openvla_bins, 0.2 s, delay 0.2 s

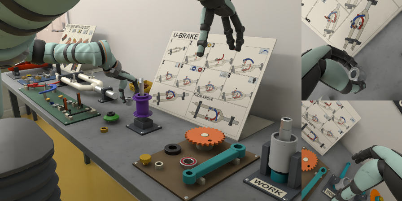R 132 -102 560, 4 95 32, 80 -22 56, 81, tips 13 -10 103, 18 89 104, 3 90 105. L -76 -7 1028, 4 94 33, -75 24 -61, 33, tips 13 -16 105, 20 -61 106, 6 -62 105. Base. Camera 1203, -4 -94 -33

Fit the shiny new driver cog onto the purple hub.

128 128 128 128 128 128 255 128 128 128 128 128 128 128 128 128 130 97 108 128 130 129 56 128 128 128 128 128 128 128 128 128 128 128 128
